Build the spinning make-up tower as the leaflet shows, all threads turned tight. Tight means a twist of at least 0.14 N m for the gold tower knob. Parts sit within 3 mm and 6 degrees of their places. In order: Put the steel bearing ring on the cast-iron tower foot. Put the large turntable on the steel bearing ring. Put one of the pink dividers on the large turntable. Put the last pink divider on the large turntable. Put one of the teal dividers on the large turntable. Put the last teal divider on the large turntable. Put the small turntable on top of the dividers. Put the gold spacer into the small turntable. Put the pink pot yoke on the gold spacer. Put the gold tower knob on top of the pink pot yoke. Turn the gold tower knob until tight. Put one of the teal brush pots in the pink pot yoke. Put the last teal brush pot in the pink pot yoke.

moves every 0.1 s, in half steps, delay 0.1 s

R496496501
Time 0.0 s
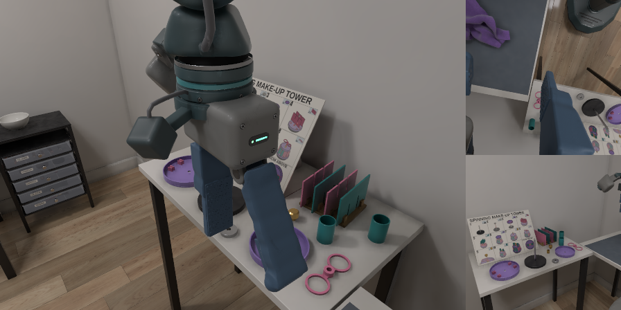C529 R500555317500600499444501583090e410459326

B504500500
B513501500
B525501500
B537502501
R502500503 B547503501
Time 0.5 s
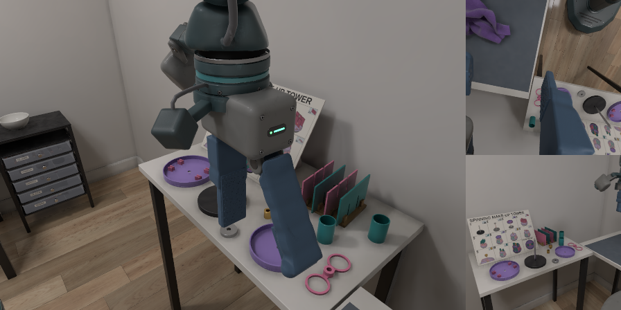C529 R508555323500600499443501582090e418459332

B555503501
B560503501
B561503501
B560503500
B556503500
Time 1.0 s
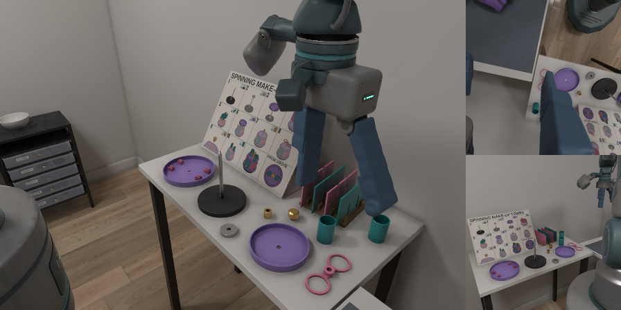C529 R531556341500600499443501582090e438459348

B549503501
B540502501
B530501500
B518501500
hold
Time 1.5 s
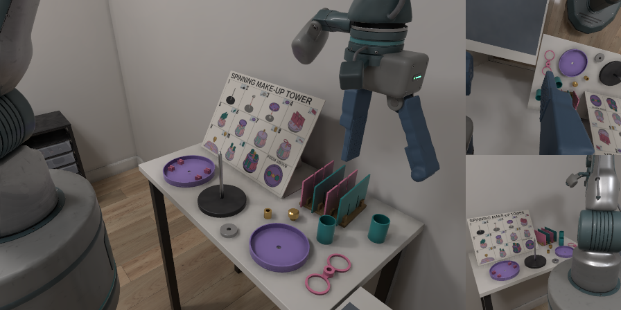C529 R549555355500600499443501582090e457459363

hold
hold
hold
hold
hold
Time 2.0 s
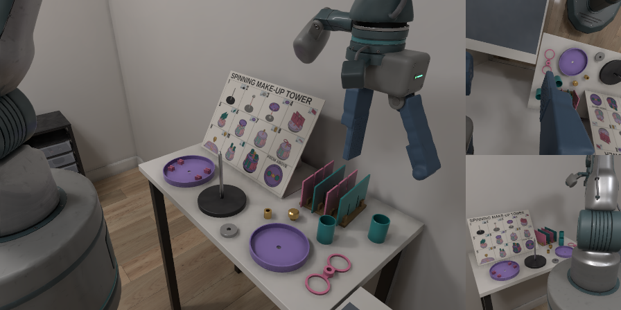C529 R549555355500600499443501582090e459459364

hold
R479492519504492495464
R461488538510486490500
R440490554515480486500
R432498563516474485500
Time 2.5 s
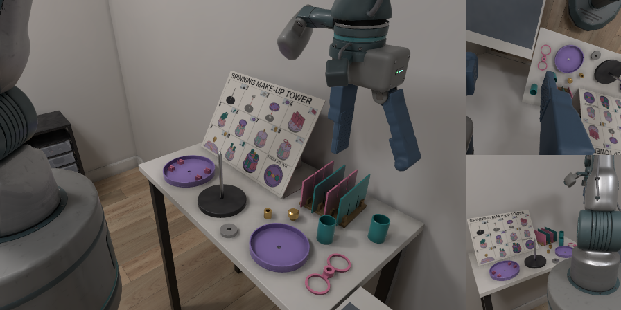C529 R544554361505600504437500578076e453456365

R430504567519474485500
R430506569520474487500
R430508569521474489500
R428510571523472487500
R428510571524472489500
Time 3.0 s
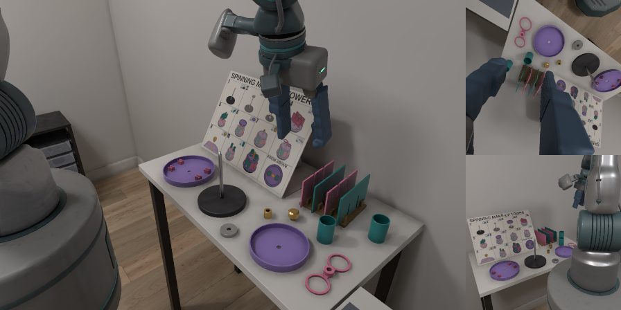C529 R525556380515596524419497559054e435447367

R425510570524474492500
R425512570524474492500
R427514572525474493500
R425518570526474495500
R429520568525474496500
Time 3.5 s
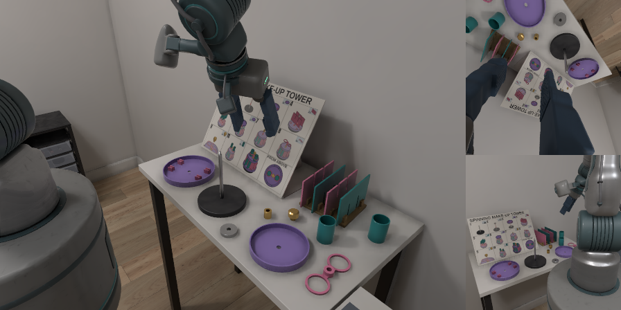C529 R506561399514587548407495536054e424444369

R443524554519480498500
R460526536514486499500
R479516519
hold
hold
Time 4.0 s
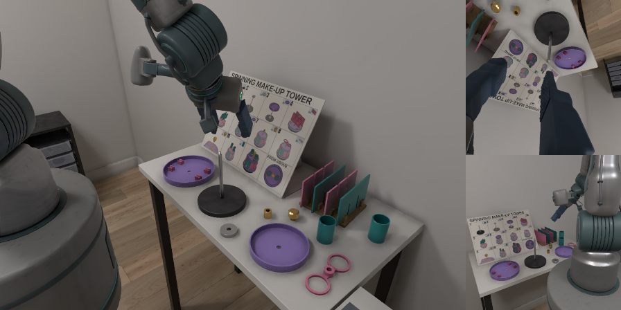C529 R495567409508580560403493523054e425444369

hold
hold
hold
R496496501
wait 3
R497498500
R497504500
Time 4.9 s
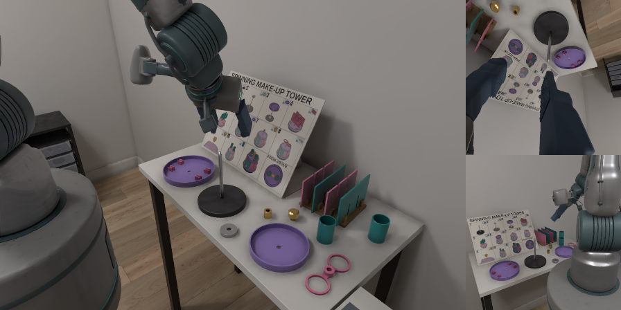C529 R495566409508580560403492523054e425444369

R497512500e503516500
R497522500e500528500
R497530500e500538500
R497538500e504540499
R497548500e511544501
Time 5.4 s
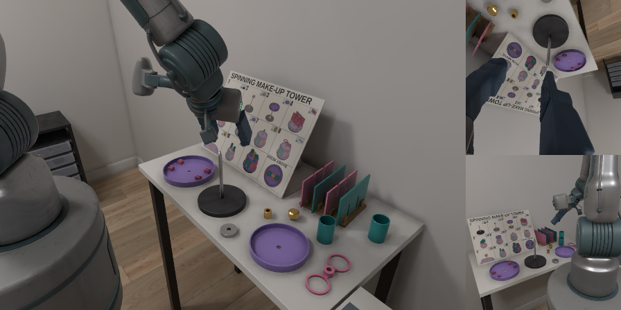C529 R495573409508580560403492523054e426449369

R497546500e510544500
R498540501e503542500
R497536500e500542500
R497536500e500542500
R497538500e503542500
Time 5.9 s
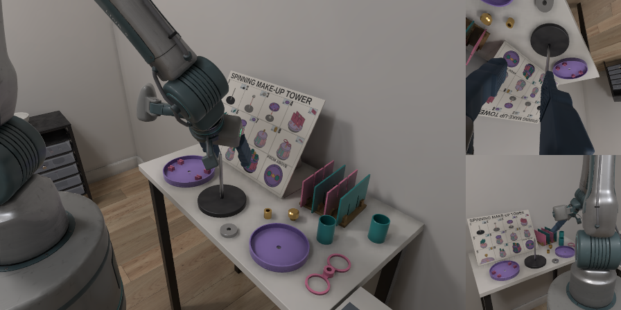C529 R495585409508580560403492523054e427461369

R498538501e503540500
R498538501e503540500
R497536500e503540500
R497534500e500540500
R497536500e503540500
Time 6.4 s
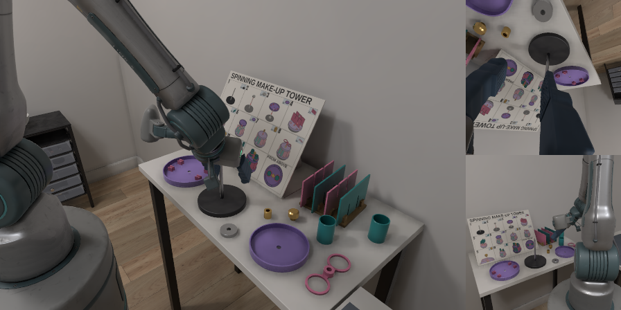C529 R495596409508580560403492523054e427472369

R497536500e503540500
R497534500e500540500
R497536500e500540500
R498538501e503540500
R498536501e503540500
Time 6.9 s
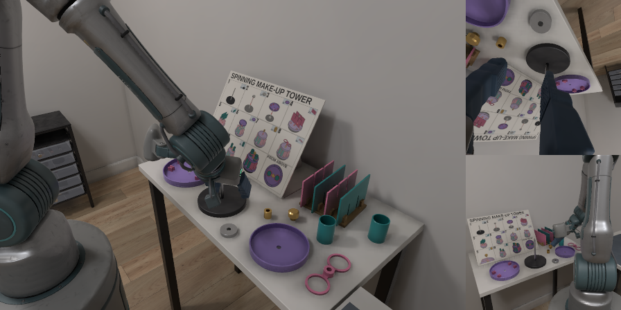C529 R495607409508580560403492523054e427482369

R497536500e503540500
R497536500e502540499
R497536500e500540500
R497536500e500540500
R497532500e498540501
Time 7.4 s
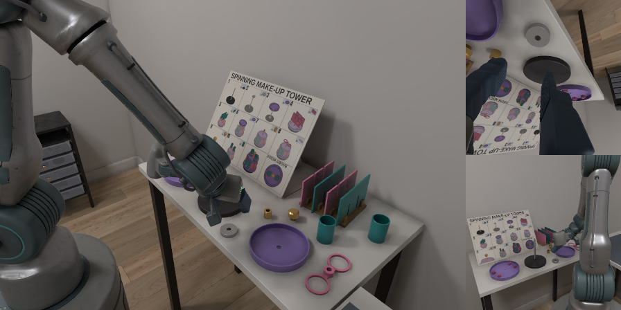C529 R495617409508580560403492523054e427493369

R498524501e493538500
R498514501e493528500
R497506500
hold
hold
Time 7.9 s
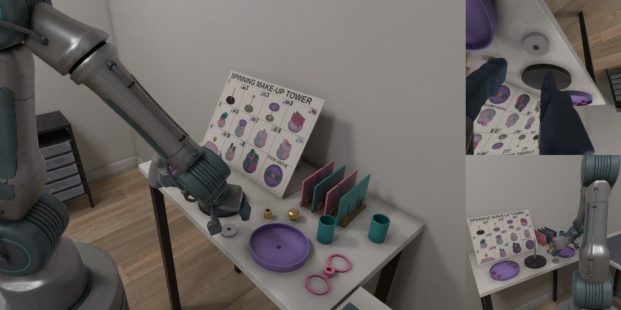C529 R495622409508580560403493523054e425501369

hold
hold
R494520505500498500500
R490540507
R494548505
R496542501
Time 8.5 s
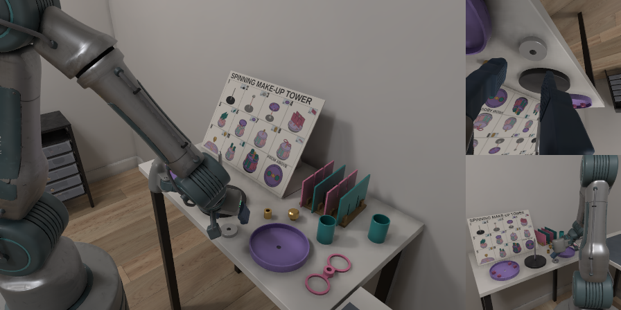C529 R494627410507580560403492522054e429502370

R500532500
R502522499
R502510499500500500500
hold
R500502500500500500460
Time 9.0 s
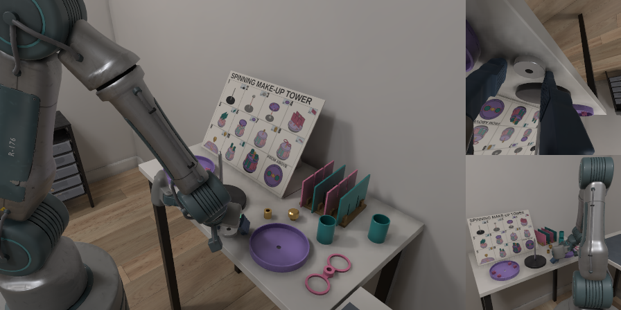C529 R494635410507579560403492522054e437504370

R500502500500500500490
R500502500500500500490
R497502500500500500460
R497502500500500500460
R497502500498500501460
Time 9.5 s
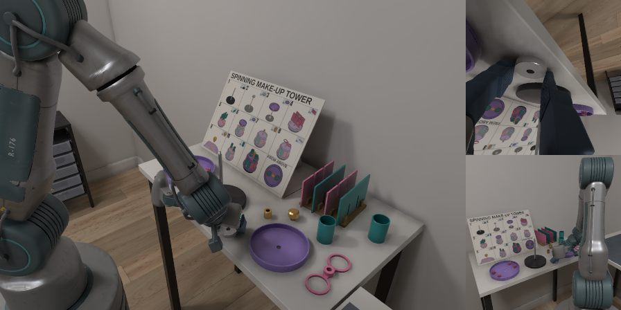C529 R494635410507579561403492521044e437504370

R498502501498500501490
R498502501500500500490
R497490500500500500490
R497468500
R498448501
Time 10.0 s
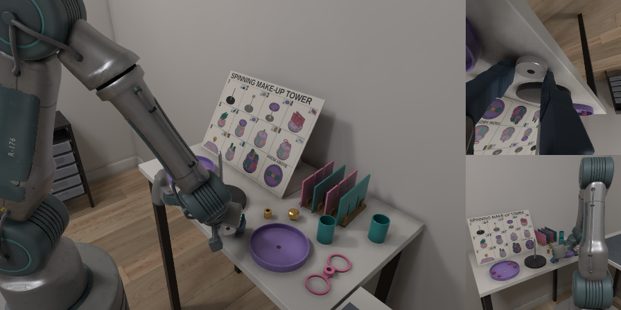C529 R494633410506580560403491522043e436504370

R497444500
R497460500
R500480500
hold
hold
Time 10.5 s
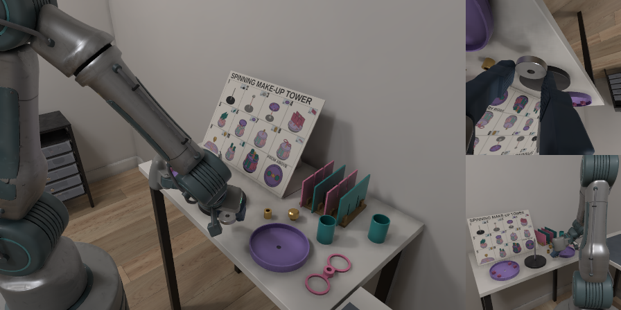C529 R494624410507580560403492522043e427501370

hold
R495474504
R496448508
R492428519499496498500
R490418533502492499500
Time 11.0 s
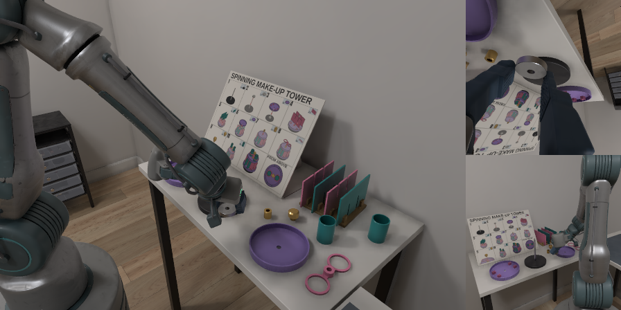C529 R494617411507580560403492522043e422500370

R490416546502490499500
R490420556500490500500
R488426563500490500500
R486432567503488500500
R484438568504488499500
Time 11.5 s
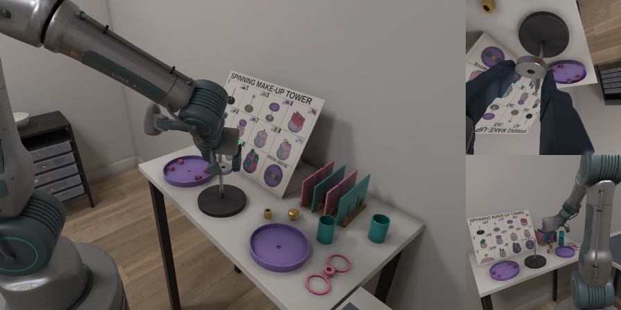C529 R492596426502580560401492513043e409498370

R486444567503488500500
R487466555502490499500
R491488537502492499500
R496498518
R498498504
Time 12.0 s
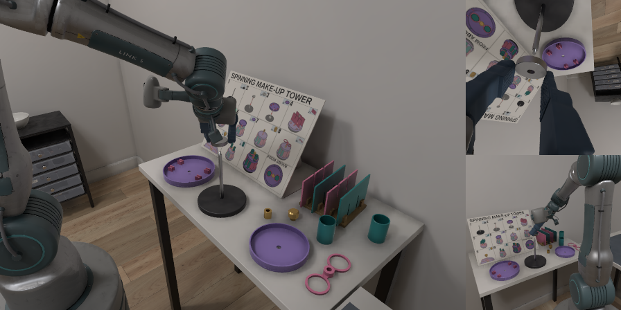C529 R489587440496580560400492504043e409498371

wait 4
R499498498
hold
R499498498
hold
R499498498
hold
R499508498
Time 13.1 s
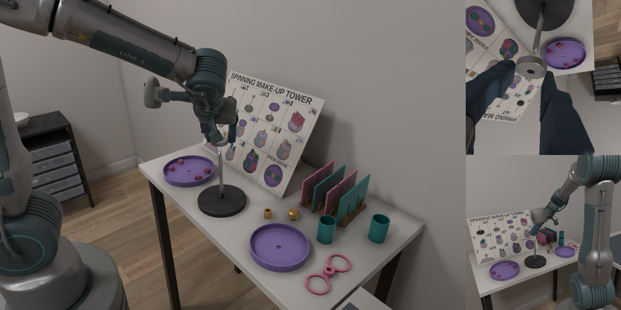C529 R489587440496579561400492504043e409498372

R497526500
R497538500501500502500
R497534500
R499528498
R497524500
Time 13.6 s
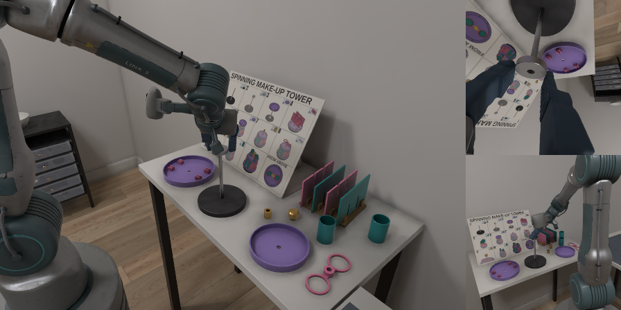C529 R489594440496579561400492504043e412498373

R499516498
R499506498
hold
hold
R499522498
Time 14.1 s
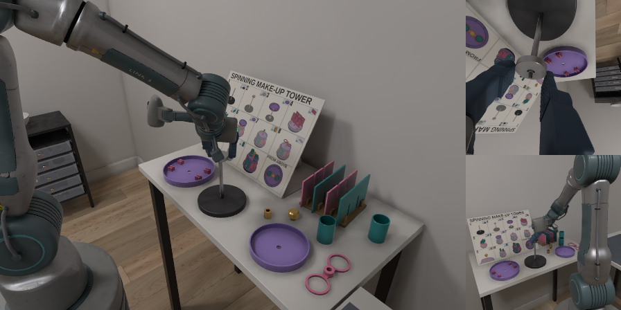C529 R489598440496579561400492504043e415499373

R499548498
R499566498500502500500
R499572498
R499576498
R499576498
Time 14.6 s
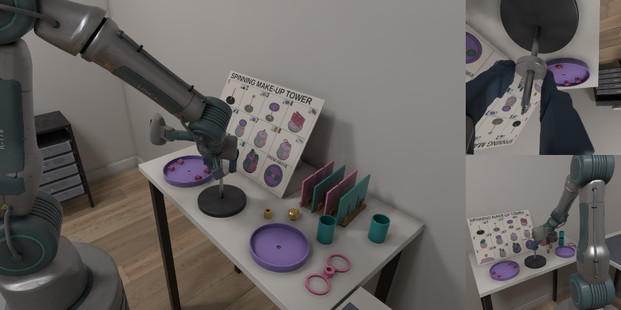C529 R489612440496579561400492504043e422500376

R499570498
R499562498
R499546498
R499528498
R499512498
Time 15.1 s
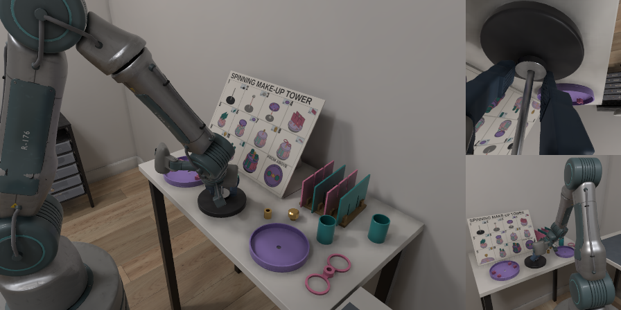C529 R489630440496579561400492504042e436504381

hold
hold
R499502498500500500512
R497500500
R496498498
R494498499
